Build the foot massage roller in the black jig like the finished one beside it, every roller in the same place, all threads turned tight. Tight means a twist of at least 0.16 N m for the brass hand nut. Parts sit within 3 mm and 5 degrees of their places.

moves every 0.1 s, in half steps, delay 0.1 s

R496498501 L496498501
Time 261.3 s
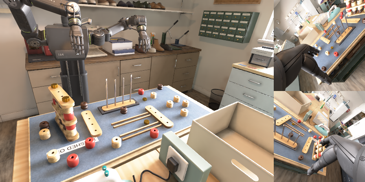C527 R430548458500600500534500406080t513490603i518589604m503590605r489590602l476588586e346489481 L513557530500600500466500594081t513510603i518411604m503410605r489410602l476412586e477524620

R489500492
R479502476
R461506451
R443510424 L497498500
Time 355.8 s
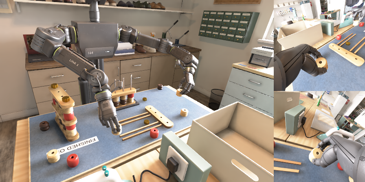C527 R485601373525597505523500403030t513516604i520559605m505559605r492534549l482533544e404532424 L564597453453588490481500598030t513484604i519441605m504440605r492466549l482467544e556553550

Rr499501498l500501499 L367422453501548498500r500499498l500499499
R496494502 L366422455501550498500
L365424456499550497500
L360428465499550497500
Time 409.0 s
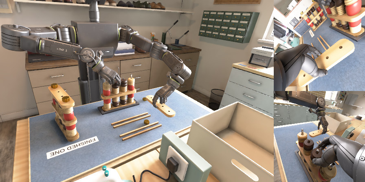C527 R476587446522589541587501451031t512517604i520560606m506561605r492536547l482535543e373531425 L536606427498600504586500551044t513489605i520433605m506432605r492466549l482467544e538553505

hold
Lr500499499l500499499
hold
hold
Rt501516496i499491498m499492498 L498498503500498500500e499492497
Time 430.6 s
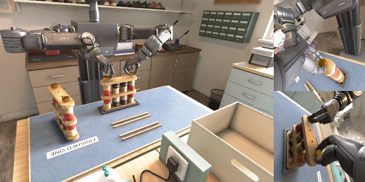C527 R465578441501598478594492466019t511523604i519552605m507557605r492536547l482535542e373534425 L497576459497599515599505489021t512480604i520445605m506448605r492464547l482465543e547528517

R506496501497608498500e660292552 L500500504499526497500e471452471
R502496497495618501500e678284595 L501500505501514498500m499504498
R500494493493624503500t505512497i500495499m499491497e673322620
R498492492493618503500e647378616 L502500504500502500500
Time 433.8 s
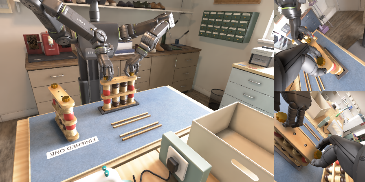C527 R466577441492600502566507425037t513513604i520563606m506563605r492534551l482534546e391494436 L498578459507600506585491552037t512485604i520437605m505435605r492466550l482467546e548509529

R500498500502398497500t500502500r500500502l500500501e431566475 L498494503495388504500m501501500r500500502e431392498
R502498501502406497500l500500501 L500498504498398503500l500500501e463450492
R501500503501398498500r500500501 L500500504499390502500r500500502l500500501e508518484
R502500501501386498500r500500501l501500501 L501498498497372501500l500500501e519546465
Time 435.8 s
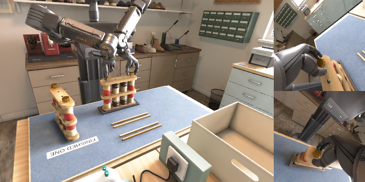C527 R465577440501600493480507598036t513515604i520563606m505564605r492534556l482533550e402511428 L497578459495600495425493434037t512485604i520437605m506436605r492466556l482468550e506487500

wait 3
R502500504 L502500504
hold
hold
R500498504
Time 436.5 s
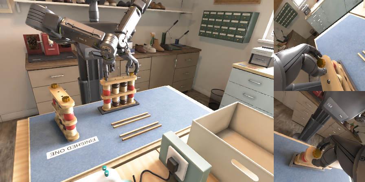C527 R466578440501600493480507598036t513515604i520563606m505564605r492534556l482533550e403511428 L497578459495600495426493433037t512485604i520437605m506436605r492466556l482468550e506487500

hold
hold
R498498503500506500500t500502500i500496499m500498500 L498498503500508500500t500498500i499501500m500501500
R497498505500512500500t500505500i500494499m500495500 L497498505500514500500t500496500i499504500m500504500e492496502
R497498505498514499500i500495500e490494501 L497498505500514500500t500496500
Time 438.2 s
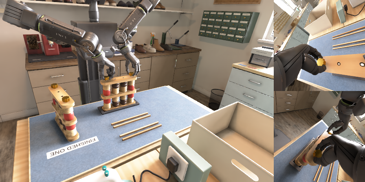C527 R465578441492600496591509541020t511522604i520554605m506554605r492534553l482533548e379504431 L497578460494600505419493558021t515478604i519444605m505445605r492466552l483467547e526487516

R500496504500608496500i499492498r500500498l500500498e541384567 L499500502498610499500r500500498l500500498e603570569
R498496503501600498500r500500498l500500498e533436538 L501500503498600499500e583564564
R497498505503606499500e513506494 L500500504500606500500t500486496r500500498l500499498e578568565
R499496502501622498500t504514497r500500498l500500498e515546467 L499500502500620500500
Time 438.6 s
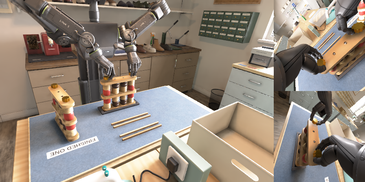C527 R465578441492600501599508486020t511521604i520553605m506554605r492534550l482533546e383491439 L497578460498600507464493593021t514478605i520445605m505445605r492466550l483467545e538496524

R501496498498634496500 L500500500499630502500e550556553
R501496498497638498500 L500500500499632502500m500505498r499499499l500499499e548580536
R500496500497638498500 L502500501498634503500e546602516
R501496503497640501500t505513497r500501499l500501499e617468535 L502500501498638503500
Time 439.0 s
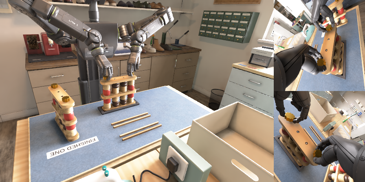C527 R465578441496600507557508418020t511521604i520554605m506555605r492534548l482533544e393494436 L497578460505600508542491590021t514479605i520445605m505446605r492466548l482465543e550510534

R498496503497642501500e629450561 L501500503500642504500
R497496505499644502500e626454571 L498500503501644503500t499487496i499507498r500499499
R498496508499646502500e613468568 L497498505501646503500
R499498506499646502500m499492497r499501499l500501500e601482565 L497500505502646504500e467530410
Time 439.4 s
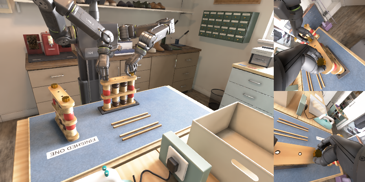C527 R465578440502600508490508401020t512521604i520554605m506554605r492534548l482534543e408488443 L497578459509600503591491541020t515477604i520444605m505445605r491465548l482465543e552520529

R500496507499638502500e585492556 L497500505502638504500e454494409
R500496507499622502500 L497498505503622502500e446462419
R502496508500596500500 L497498505502596501500e441436432
R500498507502568501500 L498498503503568499500e444430450
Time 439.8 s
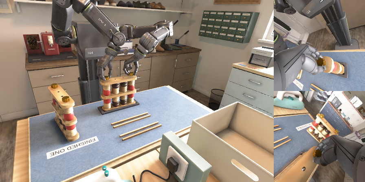C527 R465578440506600503422507438020t513521604i520554605m505554605r491535547l481535543e422485452 L497578460507600496593492463020t513477604i520444605m505445605r491464547l482465543e546521516

R500498507502542501500 L498498503500542500500t500492498i500504499m500504499r500499499e457446467
R500496507502522501500 Lt500491498m500503499
Rt501510497m500495498r500501500 L500498504500508500500
Rt501512497i498491497m500494498
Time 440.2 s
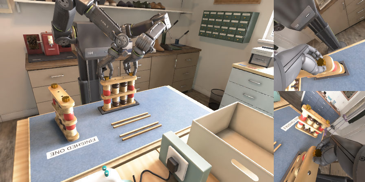C527 R465578440507600501407507465020t514522604i521555606m505554605r491535547l481535543e425487453 L497578460505600495577493436021t514478604i520445605m505445605r492464547l482465543e538512510

Ri498490497m500493498
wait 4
L498498503
hold
hold
R500498507503492499500t500506499i499495499m500496499 L498498503500494500500t500495499i500502499m500502499
R500498507503486499500t500499500i500499500m500499500 L498498503500486500500t500499500i499500500m500500501
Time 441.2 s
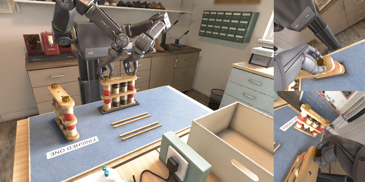C527 R465578440507600501406507466020t513522604i520555606m505554605r491536547l481535543e425487452 L497578460505600495576493436021t514478604i520445605m505445605r492464547l482465542e538511509

R500498507502482501500i500501500m500501500 L498498503500482500500t500501500i500499500m500499500
R501498505502478501500t500498500i500501500m500502500 L498498503500478500500t500501500i500498500m500498500
R500498504502456501500t500498500i500501500m500502500e494490506 L498500503500456500500t500501500i500497500m500497500e513492522
R501498503501428498500t500497500i500502500m500502500 L499500502500428500500t500502500i500497500m500497500e526496542
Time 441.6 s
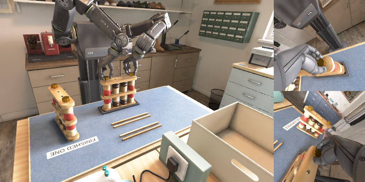C527 R465578441506600502410507458024t513520604i521558606m505556606r491536547l481535543e425487453 L497578460506600496582493443025t513481605i520443605m505444605r492464547l482465542e539511511

R498498503500396500500t500494500i499507499m500508499r500499503l500498502 L499498502498396499500t500505500i500495500m500494500r500501503l500500502e548520564
R500498504500374500500t500496500m500508499l500499502 L499498502498374499500t500504500l500501503e556526582
R500498504502362501500i499504499r500498504l501499504e422502455 L499498502499362502500t500502500i500497500m500496500r500502506l501502505
R501498503500358500500i500501500m500501500r500499504e401522431 L498498499499358502500r500500503l500501503
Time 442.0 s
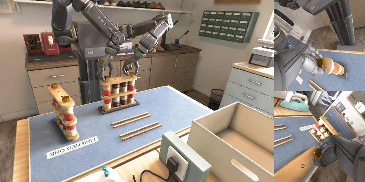C527 R465578441504600506443507418035t513515604i520564605m505563605r491535549l481534544e420483454 L497578460508600499599492491034t513485605i520438605m505438605r492465549l482466544e545512520

R497498501501360498500i500499500r500499504e389534424 L497496498499360502500r500500503l500500503e506454564
R496500500499364497500r500500504l500500501e383546427 L493496496499364502500i500499500l500500502
R496500502499376497500t499500500m501499500r500500502l500500501e383562430 L494494499496376502500r500500502e450398517
R499498502498390499500r500500501l500500501 L496494502496390502500l500500501e433392499
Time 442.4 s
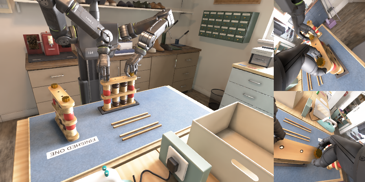C527 R466578441498600508521508402037t513515604i520564605m505564605r491534554l482534548e403487443 L497578460507600506574491566036t513485605i520437605m505436605r492465553l482467548e547505531

R497498501498398499500l500500501e401568452 L495496504498398503500l500500501e457440493
R497498501500390500500l500500501e403570460 L497500505499390502500r500501501e500510484
R499500502501376498500e405578464 L500498500497374501500e524554468
R500500500501370498500 L503496495496366500500
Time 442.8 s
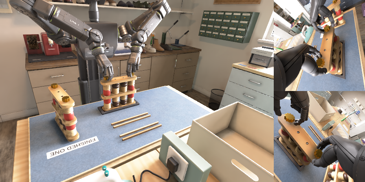C527 R465577442493600504581508442036t512515604i520564605m506564605r492534555l482534549e382500432 L496578461501600509512491599036t513485605i520436605m505436605r492466555l482467550e541496529

R501500498500370496500e445576474 L503494495496366500500
R500498500500370496500e466602468 L501496498497366498500e440480417
R498498499502366497500 L499498502498362499500e401446413
R497500501503360499500 L498498503499358497500e371428416
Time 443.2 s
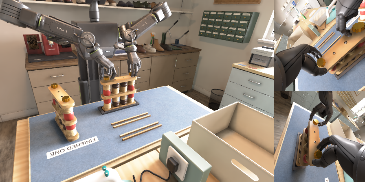C527 R465578441492600498599508514036t512515604i520564605m506564605r492534555l482534549e375514428 L497578460495600506439492579036t513485605i520436605m505436605r492466555l482467550e534495517

R498498503504354498500 L501498503499356497500e366436424
R500498507504352498500 L501498505499354497500e377458433
R500498507504352498500e593522488 L501498505501352498500e397480443
R503498507501362498500e600482500 L500498504500362500500e410490451
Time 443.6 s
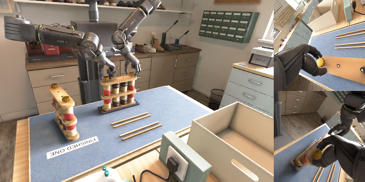C527 R465578441495600494556508582036t512515604i520564605m506564605r492534555l482534549e385524424 L497578460493600500401493508036t513485605i520436605m505436605r492466555l482467550e513486506

R501498505501378498500e599456510 L498496503500378500500
R501496503500404500500e585436521 L498496503500404500500
R501496503500432500500e569434525 L497498505500432500500
R499496502500458500500e548448522 L498500503500460500500
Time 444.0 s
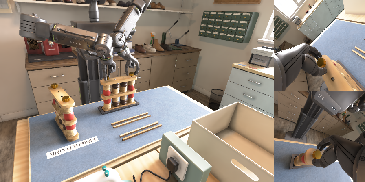C527 R465578441501600493498507600036t512515604i520564605m506564605r492534555l482534549e396518425 L497578460494600496415493448036t513485605i520436605m505436605r492466555l482467550e506486502

R499498502 L498500503500480500500
hold
hold
hold
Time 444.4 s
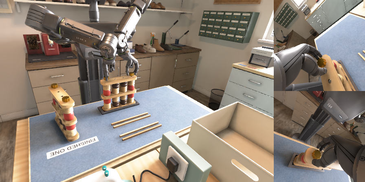C527 R465578441502600494479506598036t512515604i520564605m506564605r492534555l482534549e402511428 L497578460495600495426493434036t513485605i520436605m505436605r492466555l482467550e506487500

L501498503
hold
hold
L501498503
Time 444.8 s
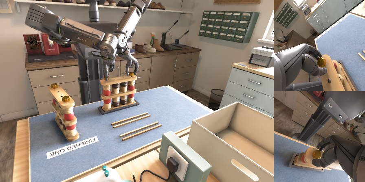C527 R465578441502600494479506598036t512515604i520564605m506564605r492534555l482534549e402511428 L497578460495600495426493434036t513485605i520436605m505436605r492466555l482467550e506487500

L502498501
hold
hold
hold
R501498503499508502500t500503500i500497500m500497500l501499501 L501500503500508500500t500497500i500502500m500502500
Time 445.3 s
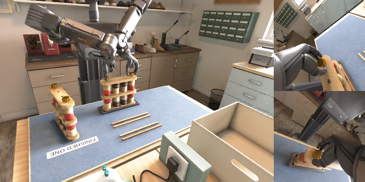C527 R465578441502600494480506598036t512515604i520564605m506564605r492534555l482534549e402511428 L497578460495600495426493434036t513485605i520436605m505436605r492466555l482467550e506487500

R502498501499514502500t500505500i500495500m500495500 L501500503500514500500t500495500i500504500m500505500
R500498500498514499500i500495500m500495500 L501500503500514500500t500495500i500504500
R500500500498512499500t500504500i500495500m500495500 L501498503500512500500t499495500i500504500m500505500e495496501
R499500502500512500500t500499500i500495500m500495500 L499498502500512500500t499496500i500504500m500505500
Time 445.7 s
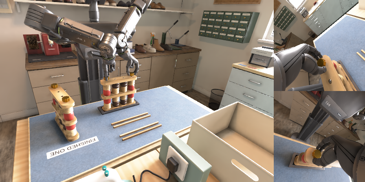C527 R465578441501600493487507599026t512519604i520558605m506558605r492534555l482533550e401511428 L497578460495600496421493439027t513480605i520441605m505442605r492466555l482467550e506487501

R500500504500518500500i500495500m500495500 L499498502500518500500t499500500i500504500m500505500
R500498504500542500500i500495500m500495500e477492500 L501498503500542500500t500501500i500504500m500499500
R501500503500570500500i500499500m500495500e451498496 L501500503500572500500t500498499i500499500m500501499
R500500500500602500500t501504499i500499499m499499499e423520489 L500500500500602500500t501491498i500501500m500503499
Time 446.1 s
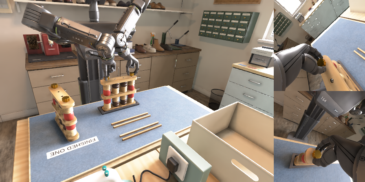C527 R465578441499600493508507599024t512517604i520554606m506553606r492534555l482533550e397510428 L498578460494600497410493457024t513480605i520444605m505443605r492466555l482467550e506485502

R500500500500626500500t501510499i499496499m499496498r500500499l500500499e406524490 L499500502500624500500t501486497i499504499m500506498r500500498l501500498e544486540
R501498498498638499500t502515497i499493498m499493497r500500497l500500498 L499498502500638500500t500483496i499506499m500507498e585506549
R503498499499642497500t502514497i499492498m500491496e421466518 L501498503500642500500r500500498e605518558
R503498502499640497500t501511497m500489496l501500498e441452525 L501498503499640502500m500507498r500500498l500500498e617534566
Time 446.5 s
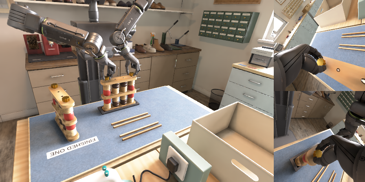C527 R465578440494600494574509567020t512522604i520554605m505555606r492533553l482533548e383510428 L497578459494600503405493531020t515477605i520445605m505445605r492466553l482467548e516484510

R502498501500636496500r500500498l501500498 L499498502499636502500i499506498r500500498e627558572
R501496503500624496500m499490496r500500498e516388559 L499498502497624501500r500500498l500500498e617564573
R499496502502610497500r500500498l500500498e541382567 L501498503497610501500r500500498l500499498e603568569
R498496503501598498500e535428542 L501498503497600501500e584562567
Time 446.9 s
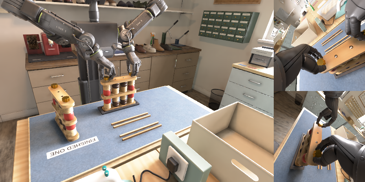C527 R466578440493600499600507500020t512520604i520552605m505554605r492533551l483533546e382494436 L497578459496600507450492587020t515477605i520445605m506445605r492466551l482466546e535493521

R495498504502606501500t501513497m500492497r500500498l500500498e517498499 L501500503500606500500t498486495m499508497r500500498l500499498e576570567
R496498502500622500500e513552466 L499500502500622500500
R498496499497634498500 L499500502500632500500e551556554
R498496499497638498500e572520485 L500498500497634501500i500505499m500507498r500499499l500499499e549580539
